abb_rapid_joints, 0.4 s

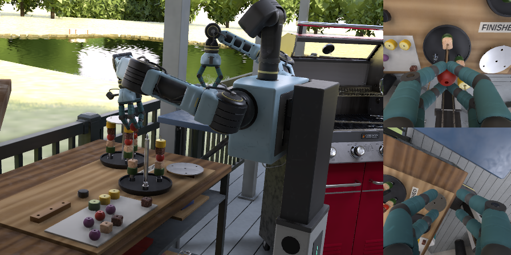R joints 123 68 -98 94 -75 112 0, 442 -373 339, 0 0 -100, -88 -48 0, 27, tips 19 -22 131, 19 22 131, -19 22 131, -19 -22 131. L joints 106 13 -103 63 -61 97 -37, 509 56 232, -23 -2 -97, 8 -100 0, 0, tips 19 6 131, 19 -8 132, -19 -8 131, -19 6 131. Torso joints 743. Base. Camera -467 1403 639, 47 -85 -24, -87 -50 6
T_ROB_R: MoveAbsJ [123.4,67.7,-97.8,93.9,-75.3,112.2,-0.5], vmax, fine, tool0;
T_ROB_R: g_MoveTo 27.0;
T_ROB_R: Set_thumb [18.6,-21.6,131.3];
T_ROB_R: Set_index [18.6,21.6,131.3];
T_ROB_R: Set_middle [-18.6,21.6,131.3];
T_ROB_R: Set_ring [-18.6,-21.9,131.3];
T_ROB_L: MoveAbsJ [106.3,12.7,-102.8,62.8,-61.3,97.4,-36.8], vmax, fine, tool0;
T_ROB_L: g_MoveTo 0.0;
T_ROB_L: Set_thumb [19.2,5.8,131.2];
T_ROB_L: Set_index [18.6,-7.8,131.7];
T_ROB_L: Set_middle [-18.6,-8.0,131.3];
T_ROB_L: Set_ring [-18.6,6.2,131.5];
Set_torso [743.2];
Set_base [0.0,0.0,0.0];

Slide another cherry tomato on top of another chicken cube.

T_ROB_R: MoveAbsJ [123.3,67.7,-97.8,93.8,-75.3,112.2,-0.5], vmax, fine, tool0;
T_ROB_R: g_MoveTo 27.3;
T_ROB_R: Set_thumb [18.6,-21.8,131.3];
T_ROB_R: Set_index [18.6,22.0,131.3];
T_ROB_R: Set_middle [-18.6,22.0,131.3];
T_ROB_R: Set_ring [-18.6,-22.3,131.3];
T_ROB_L: MoveAbsJ [105.5,12.9,-103.2,63.0,-61.9,96.4,-37.0], vmax, fine, tool0;
T_ROB_L: Set_thumb [19.0,2.0,129.8];
T_ROB_L: Set_index [18.6,-1.0,129.0];
T_ROB_L: Set_middle [-18.6,-2.2,128.9];
T_ROB_L: Set_ring [-18.6,-0.1,128.9];
Set_base [-0.1,0.1,0.0];
